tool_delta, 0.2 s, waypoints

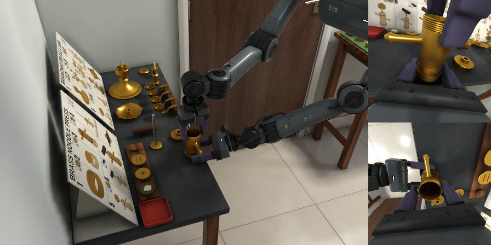R 14 843 938, 0 100 0, -92 0 -38, 62. L 17 931 937, -96 26 -7, -8 0 100, 59. Base. Camera 1750, -1 64 76, 100 2 0

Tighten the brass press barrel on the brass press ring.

R500501500499501443500 L501500500500500500490 B500500500
